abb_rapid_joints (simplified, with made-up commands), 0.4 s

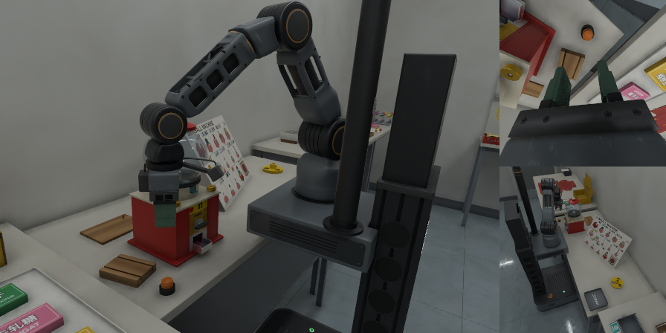R joints -68 29 102 0 49 24, 230 426 172, 0 -1 -100, -69 72 0, 42. Torso joints 475. Base. Camera -221 855 464, 50 -82 -29, -85 -53 5
MoveAbsJ [-68.2,29.0,102.3,0.0,49.0,24.4], v10, fine, tool0;
g_MoveTo 41.7;
Set_torso [475.1];
Set_base [0.0,0.0,0.0];

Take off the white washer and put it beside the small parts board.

MoveAbsJ [-64.8,18.6,99.9,-0.1,62.0,21.0], v300, fine, tool0;
